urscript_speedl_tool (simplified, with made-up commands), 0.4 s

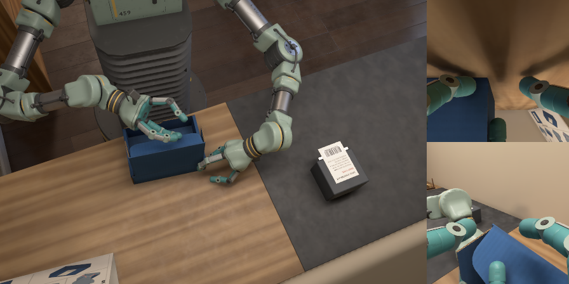R -31 944 434, 91 6 -41, -38 50 -78, 49, tips 0 -32 147, 28 16 147, -29 16 147. L 59 1156 405, -72 67 -17, 53 37 -77, 49, tips 0 32 147, 28 -16 146, -28 -16 147. Base. Camera 2024, 6 92 39, 100 -6 0

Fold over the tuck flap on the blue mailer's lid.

right: speedl(in_tool([0.000, 0.000, 0.000, 0.00, 0.00, 0.00]), a=5)
right: rq_move(162)
right: set_thumb([0.000, 0.000, 0.000])
right: set_index([0.000, 0.000, 0.000])
right: set_middle([0.004, 0.001, 0.001])
left: speedl(in_tool([0.000, 0.000, 0.000, 0.00, 0.00, 0.00]), a=5)
left: rq_move(169)
left: set_thumb([0.000, 0.000, 0.000])
left: set_index([0.000, 0.000, 0.000])
left: set_middle([0.000, 0.000, 0.000])
set_base([0.000, 0.000, 0.000])
